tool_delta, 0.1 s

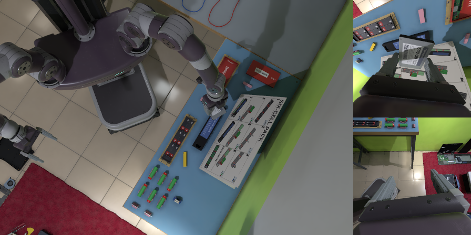R -532 1346 82, 56 73 -39, -42 -15 -89, 94. L 180 1354 264, 11 97 -23, 85 2 52, 69. Base. Camera 1537, 1 99 16, 100 -1 0

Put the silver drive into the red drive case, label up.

R500501500500500500500 L512526511501501516486 B500500500
